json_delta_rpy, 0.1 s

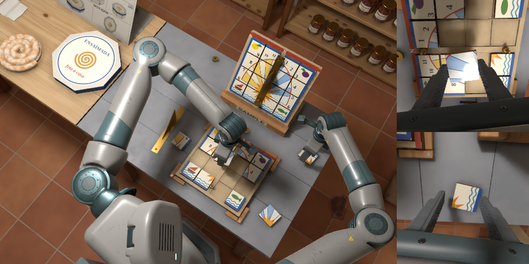R 694 -161 57, 0 0 -100, 100 1 0, 68. L 462 60 105, -1 1 -100, -97 -24 1, 57. Base. Camera 60 -145 1407, 29 24 -93, 65 -76 1

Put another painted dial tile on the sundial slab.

{"right": {"position": {"x": 0.7, "y": -0.8, "z": -1.3}, "rotation": {"roll": 0.0, "pitch": 0.0, "yaw": -0.4}}, "left": {"position": {"x": 5.0, "y": -9.0, "z": -13.4}, "rotation": {"roll": 0.0, "pitch": 0.1, "yaw": -1.2}, "grip": 0.37}}
